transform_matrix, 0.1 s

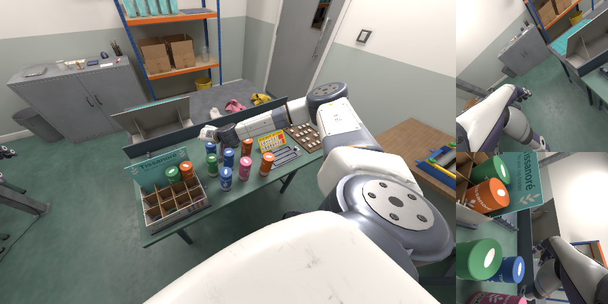R 635 -255 182, 50 -31 -81, 68 72 14, 49, tips 15 3 125, 15 91 125, 6 43 74, -10 41 66, -22 39 60. L 713 396 350, 0 0 -100, -100 0 0, 96, tips 15 12 123, 21 -106 124, 4 -106 125, -13 -107 122, -28 -104 102. Base. Camera 116 -41 736, 55 -35 -76, -53 -85 0
right matrix: -0.539 0.680 0.498 0.635 0.619 0.720 -0.314 -0.255 -0.572 0.139 -0.809 0.182; gripper: 0.049; thumb: 0.015 0.003 0.125; index: 0.015 0.091 0.125; middle: 0.006 0.043 0.074; ring: -0.010 0.041 0.066; little: -0.022 0.039 0.060
left matrix: 0.000 -1.000 0.000 0.713 -1.000 0.000 0.001 0.396 -0.001 0.000 -1.000 0.350; gripper: 0.096; thumb: 0.015 0.012 0.123; index: 0.021 -0.106 0.124; middle: 0.004 -0.106 0.125; ring: -0.013 -0.107 0.122; little: -0.028 -0.104 0.102
base: 0.000 0.000 0.000

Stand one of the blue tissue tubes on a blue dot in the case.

right matrix: -0.537 0.680 0.500 0.640 0.618 0.720 -0.315 -0.260 -0.574 0.140 -0.807 0.182; index: 0.015 0.092 0.125; middle: 0.006 0.044 0.073; ring: -0.010 0.041 0.065; little: -0.022 0.040 0.059
left matrix: 0.000 -1.000 -0.001 0.713 -1.000 0.000 0.001 0.396 -0.001 0.001 -1.000 0.350
